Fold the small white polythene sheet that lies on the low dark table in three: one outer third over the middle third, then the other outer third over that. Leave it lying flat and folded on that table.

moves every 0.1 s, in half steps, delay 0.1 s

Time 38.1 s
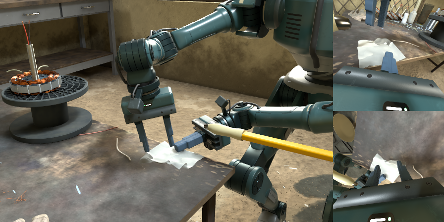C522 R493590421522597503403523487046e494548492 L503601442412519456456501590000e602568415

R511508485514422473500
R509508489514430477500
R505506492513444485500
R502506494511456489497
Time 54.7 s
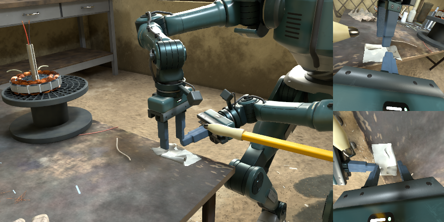C522 R501594433503600503434504425045e487537506 L508597444412522458457500590000e604567412

R500502518496510506500 L552488520505512484500e521486464
R503502516496510506480 L551490510507512485500e525484462
R504504518496510504500 L552492500505514486500
R505506516496508504491 L553494494505514486500
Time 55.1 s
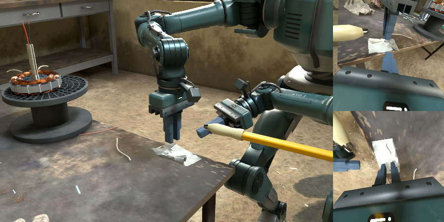C522 R501594437499600499429499430009e486537511 L519594449412534468466501594000e608564404

R507510515496506504500 L551496486503514486500
R507512515498504504500 L546498482503512488500e540476455
R505508510 L529498486502508494500e524480472
R502504502 L510500495
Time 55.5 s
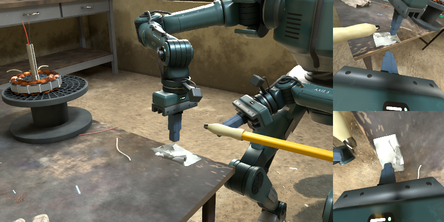C522 R502596441496600496425495434000e486537515 L530593446413543478476501597000e617559394

hold
hold
R502518500
R506534500
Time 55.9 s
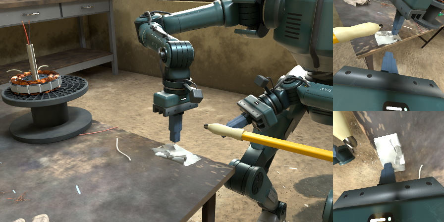C522 R503596441496600497425495434000e486538515 L531593446413544479477500597000e618558393

R506536500
R504528500
R502520500
R500512500
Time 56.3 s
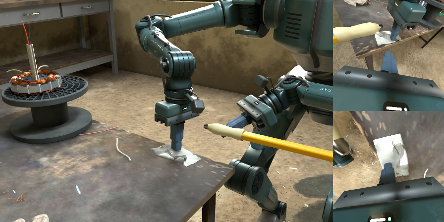C522 R504603441496600497425495434000e487540515 L531593446413544479477500597000e618558393

R498506496500498500500
R497506492500496500500
R490506477500490500500
R481506464500484500500
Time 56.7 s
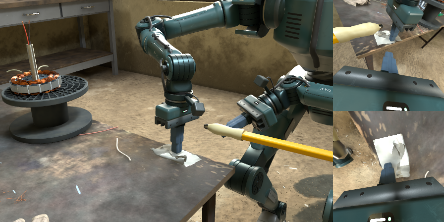C522 R503604440496600496426495433000e487541514 L531593446413544479477500597000e618558393

R472506455500480500500e503494464
R466506453500478500500
R465506459500482500500
R470506471500488500500
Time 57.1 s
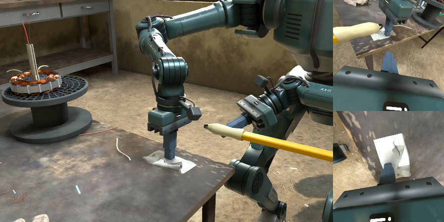C522 R498604431497600496436495423000e487540507 L531593446413544479477500597000e618559393

R479506484500494502500
R489504491
R496496496
R500486498
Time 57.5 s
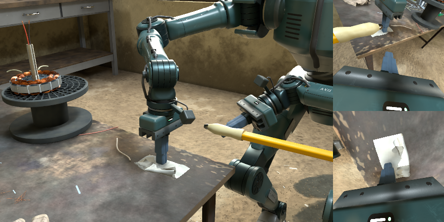C522 R494604427497600496440495420000e488540503 L531593446413544479477500597000e618558393

R511472491494500503500
R520464482489500507500
R531472470487500509500
R537488467487500509500
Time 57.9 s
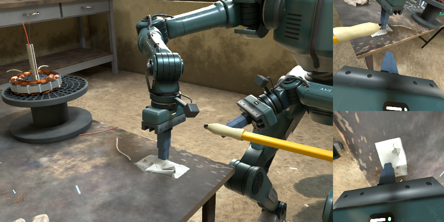C522 R496599425495600492441490420000e488539503 L531593446413544479477500597000e618558393

R524498478491500507500
R509500493
hold
hold
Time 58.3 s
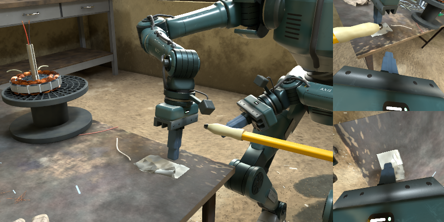C522 R501597420490598486441482421000e489539501 L531593446413544479477500597000e618558393

R500514494502500496500
R501528488506500495500
R501530490
R500522494
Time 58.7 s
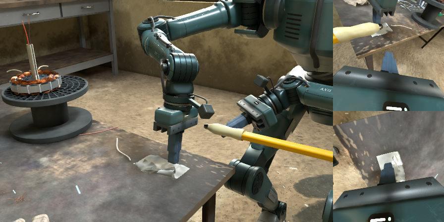C522 R501600419492599488441486421000e490540499 L531593446413544479477500597000e618558393

R500516498
R500514498500500500512
R496508496502500498500
R495504494506500497524
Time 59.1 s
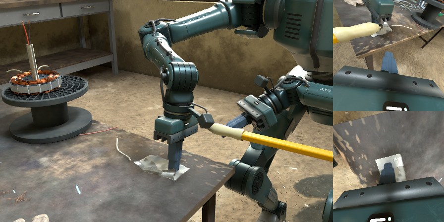C522 R501603418492599489441486421000e490542497 L531593446413544479477500597000e618558393

R493506491508500495500
R493506491506500497521
R493506491504500498500
R493506491502500498515
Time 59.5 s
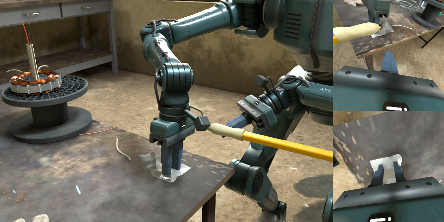C522 R500603416495600493440491420032e492541494 L531593446413544479477500597000e618558393

R491506489502500498500
R491506489502500498513
R491506489
R493506491500500500504
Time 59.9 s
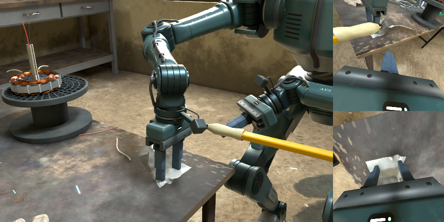C522 R498603414497600495440494420056e493541491 L531593446413544479477500597000e618559393

R493504493
hold
hold
hold
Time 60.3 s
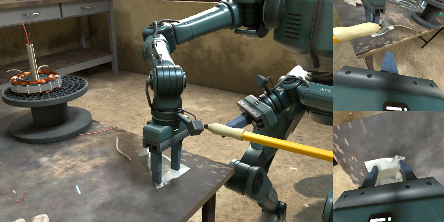C522 R497603413497600495441494420060e493541490 L531593446413544479477500597000e618559393

hold
R498494500
R498478500498500502500e494480503
R498452500e492470505
R498436502500500502496
R491442511
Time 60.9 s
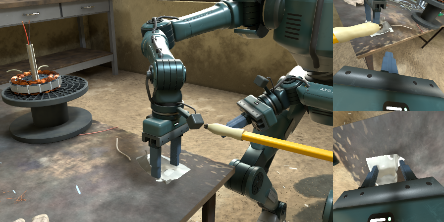C522 R497598413496600494441493420060e492538490 L531593446413544479477500597000e618558393

R484458521500500500488
R479484532
R477502538500500500493
R481512531
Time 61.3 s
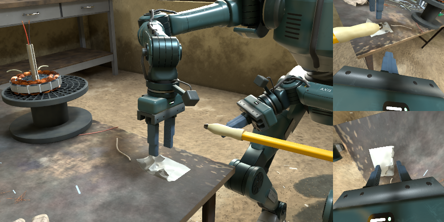C522 R494589417496600494441493420044e490534495 L531593446413544479477500597000e618558393

R491512517
R497510508
hold
hold
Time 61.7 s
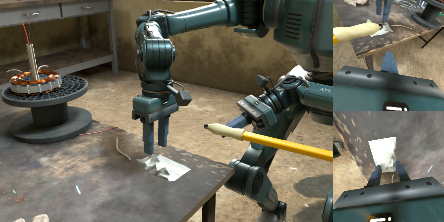C522 R491591421496600494441493420040e488535499 L531593446413544479477500597000e618558393

R500500500
R500500502500500500487
R505502510498500502500
R510506521494500503477
R510510523492500505500
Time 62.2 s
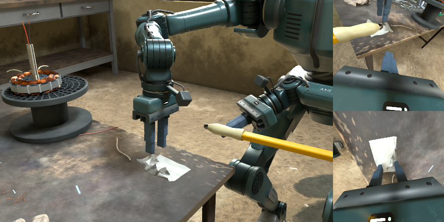C522 R492592422495600494441492420028e488535500 L531593446413544479477500597000e618558393

R510512521492500505481
R508520519491500507500
R507530517491500507500
R503536508494500505500
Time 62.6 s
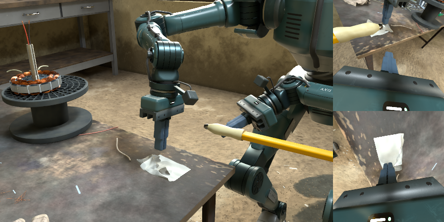C522 R494595427491599487441484421000e487537508 L531593446413544479477500597000e618558393

R502536502496500504500
R500528500
R500520500498500500500
R500514498
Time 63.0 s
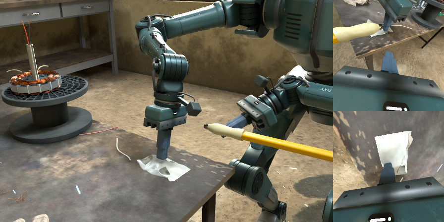C522 R494602428487598484442479421000e487540510 L531593446413544479477500597000e618558393

R498510500500500500512
R496504496496500506500
R493502493487500509526
R493500493481500512500
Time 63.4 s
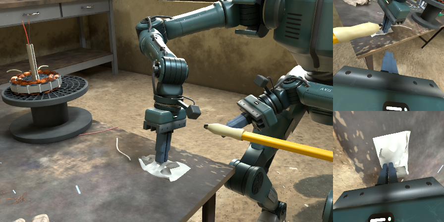C522 R494603427486597481442477422009e487541511 L531593446413544479477500597000e618558393

R493500493479500516522
R495500492483500515500
R495502492491500507520
R491504489502500500500e499492490
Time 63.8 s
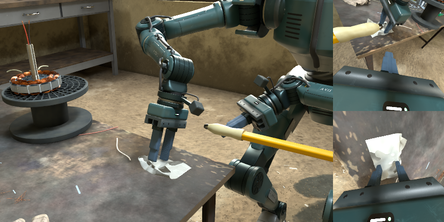C522 R492601425476591467445460427039e487541515 L531593446413544479477500597000e618558393

R489508489511500493520
R489512487519500486500
R489518487528500480516
R489520487530500478500
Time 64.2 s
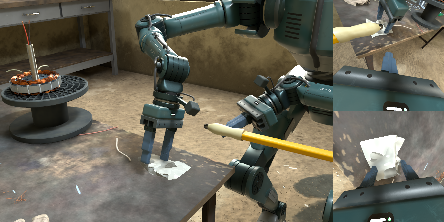C522 R490600422481594473444467424068e487539510 L531593446413544479477500597000e618558393

R491520491530500480504
R493518493523500484500
R496514496517500487500
R498512498511500493500
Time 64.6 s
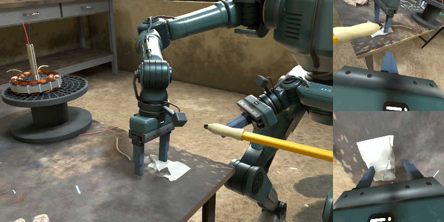C522 R488603420495600494440492420080e490540498 L531593446413544479477500597000e618558393

R500508498506500497500
R500506500502500498500
hold
hold
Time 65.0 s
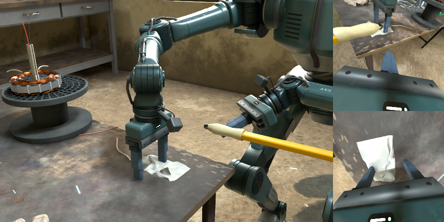C522 R488604420500600500440500420080e491540494 L531593446413544479477500597000e618558393

R500492500
R500476500500500502496
R506454497496500504500
R513446493494500503489
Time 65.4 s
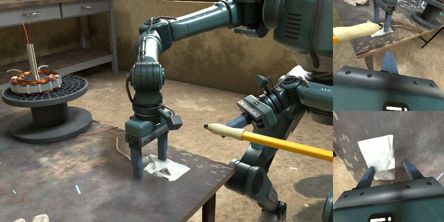C522 R488602420500600500440500420076e491539495 L531593446413544479477500597000e618558393

R521460490496500504500
R531482487496500502481
R540492483496500502500
R541498485498500504470e505496486
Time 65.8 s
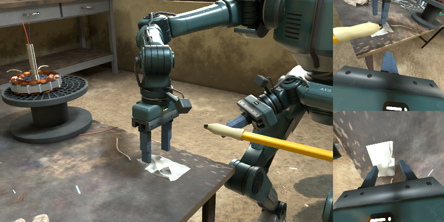C522 R493593418497600496440495420056e490536495 L531593446413544479477500597000e618558393

R543510488498500504500e505500486
R539520493496500502484e502506496
R524532498
R510536501
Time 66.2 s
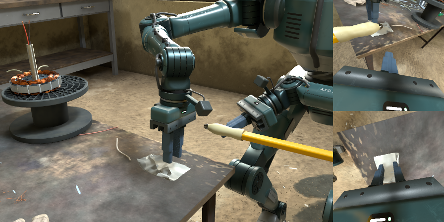C522 R501595415495600493441492420023e491537493 L531593446413544479477500597000e618559393

R504536500
R500528500
R500520500
R500514500502500500512
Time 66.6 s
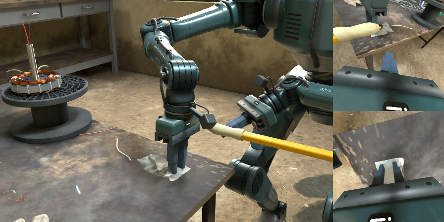C522 R503602415495600493440492420023e492540493 L531593446413544479477500597000e618558393

R496508496502500498500
R493506491504500496524
R493506491
R493506489504500498517
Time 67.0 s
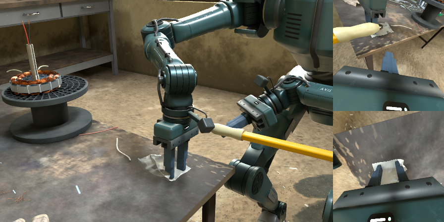C522 R502603414497600495440494420041e493541491 L531593446413544479477500597000e618558393

R493506489
R493506491502500500503
R494506496500500500500
R496504498
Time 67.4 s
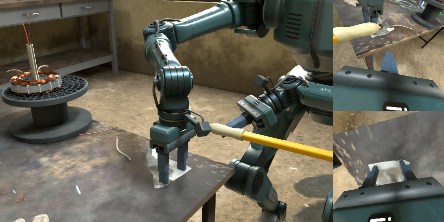C522 R501604412498600497440496420059e494541488 L531593446413544479477500597000e618558393

hold
hold
hold
hold
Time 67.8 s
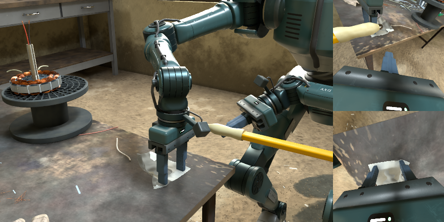C522 R500604412498600497440497420059e494541488 L531593446413544479477500597000e618558393

hold
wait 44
R498500500489500509503
R498496500479500516504
R500494502470500522500
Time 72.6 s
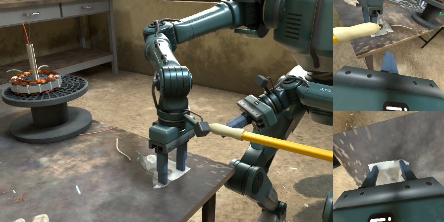C522 R500603412496600494440493420062e493541489 L531593446413544479477500597000e618558393

R500492502470500524500
R500486502476500518500
R500480500489500509503
R498466500509500493500
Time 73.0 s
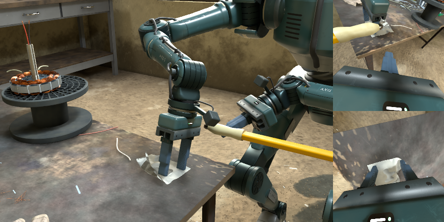C522 R500600412481595475443469424063e490540497 L531593446413544479477500597000e618558393

R494456505528500480504
R485460515532500477500
R478470522526500480500
R476482522517500487500
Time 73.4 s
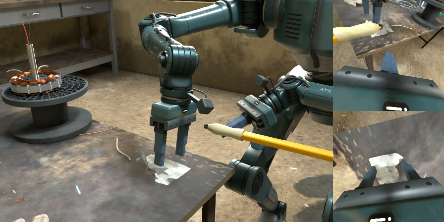C522 R499593414491599489441486421070e491536493 L531593446413544479477500597000e618558393

R483492517509500493500e498490502
R489498509e498492504
R496500504500500500503
hold
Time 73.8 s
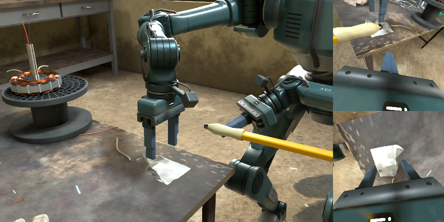C522 R495590417498600497440497420070e490534493 L531593446413544479477500597000e618558393

hold
hold
hold
R504504504498500502482
R507508509498500502467
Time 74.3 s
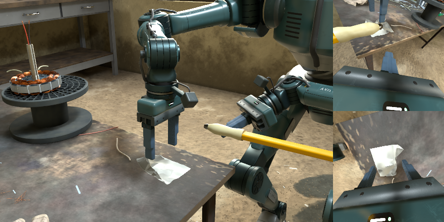C522 R495590417498600497440496420073e490534493 L531593446413544479477500597000e618558393

R509512511498500502500
R507512509496500504465
R507516509496500504500
R509518509496500504474
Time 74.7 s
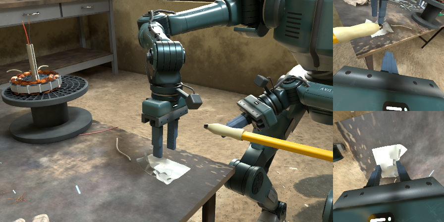C522 R496593419496600494440493420037e489535496 L531593446413544479477500597000e618558393

R507520509496500502500
R505524506496500502490
R504532504
R504538502
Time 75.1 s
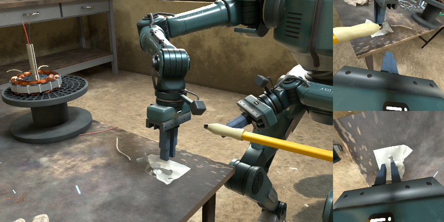C522 R498598421494599491441489420014e489537499 L531593446413544479477500597000e618558393

R500530500
R500522500
R500512500
R500508500
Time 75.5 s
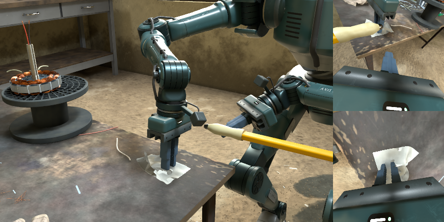C522 R498603421494599491441489420014e490540499 L531593446413544479477500597000e618558393

hold
hold
hold
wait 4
R496508496504500498512
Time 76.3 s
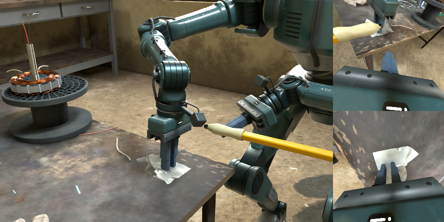C522 R498603421494599491441489420014e490540499 L531593446413544479477500597000e618558393

R493508491508500495525
R491508489506500495500
R493508489504500496528
R493508491504500498500
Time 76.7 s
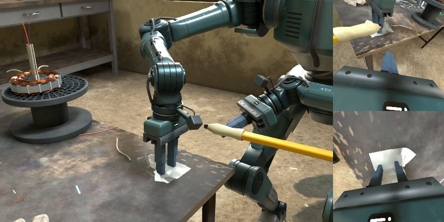C522 R497603419497600495440494420038e491540496 L531593446413544479477500597000e618558393

R491508491504500498520
R491508491
R493506491502500500506
R495506494
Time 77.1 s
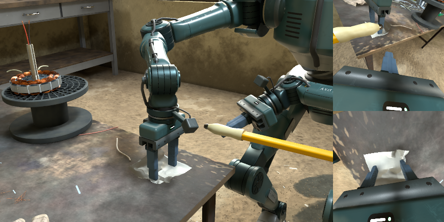C522 R495604416499600498440498420066e492540492 L531593446413544479477500597000e618558393

R496506496
R496506498
hold
hold
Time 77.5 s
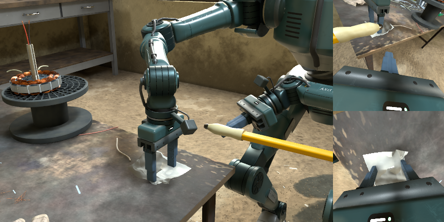C522 R495604416499600498440498420066e493540491 L531593446413544479477500597000e618558393

hold
R498506500500500500500
R498508500502500498510
R496508496502500498500
R493506493500500500518
R493506493500500500500
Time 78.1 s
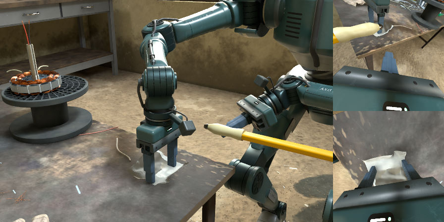C522 R494604415500600500440500420076e493541490 L531593446413544479477500597000e618558393

R493506493502500500504
R495506494
R496506496
hold
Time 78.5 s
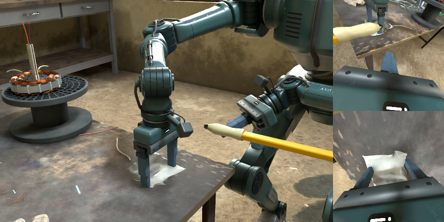C522 R493604414500600500440500420089e494540488 L531593446413544479477500597000e618558393

hold
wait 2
R498494500
R498480500500500500500
R500454498e492472501
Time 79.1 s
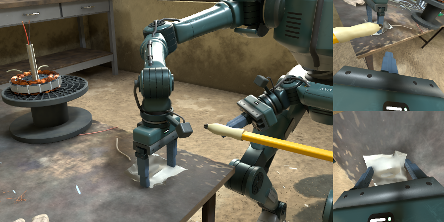C522 R493604414500600500440500420089e494540488 L531593446413544479477500597000e618558393

R502440498
R502448498
R502466496
R502484496
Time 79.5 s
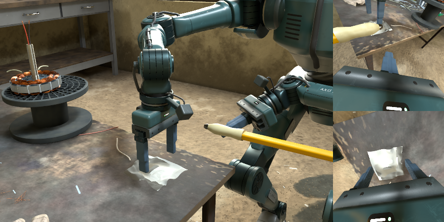C522 R493593413500600500440500420089e493535488 L531593446413544479477500597000e618559393

hold
hold
R500500500
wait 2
R500504502500538500483
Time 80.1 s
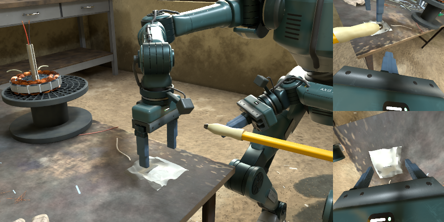C522 R493591413500600500440500420089e493534488 L531593446413544479477500597000e618559393

R500508506500578500471
R498508506500590502500
R496506504500586502471
R496506500498584502500e500500502
